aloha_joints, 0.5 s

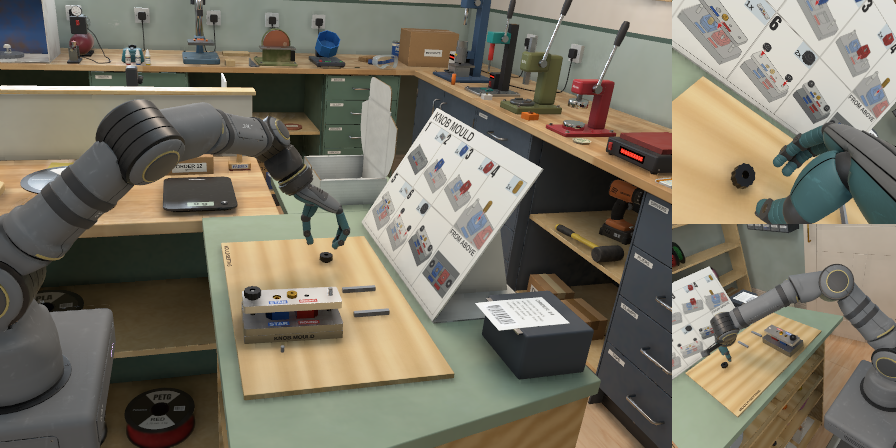R joints 5 43 56 83 -74 67 86, 551 227 922, -1 -1 -100, 95 -32 0, 34, tips 12 16 104, 20 62 106, 5 63 106. Torso joints 474. Base. Camera 305 -785 1398, 24 89 -39, 97 -23 5
[0.081, 0.748, 0.972, 1.444, -1.300, 1.164, 1.504, 0.42, 0.012, 0.016, 0.104, 0.020, 0.062, 0.106, 0.005, 0.063, 0.106, 0.474, 0.000, 0.000, 0.000]

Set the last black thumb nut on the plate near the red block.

[0.076, 0.813, 0.979, 1.411, -1.350, 1.069, 1.396, 0.43, 0.012, 0.016, 0.104, 0.021, 0.063, 0.106, 0.005, 0.063, 0.106, 0.474, 0.000, 0.000, 0.000]
